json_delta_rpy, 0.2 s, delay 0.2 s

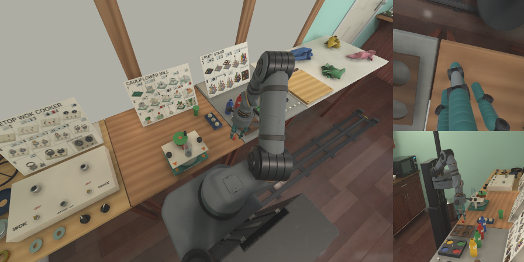R 318 -340 51, -1 1 -100, -81 58 1, 43. Base. Head -31 55. Camera 1 132 837, 49 -29 -82, -52 -86 0

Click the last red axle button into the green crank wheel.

{"arm": {"position": {"x": 0.2, "y": -1.5, "z": -20.1}}}
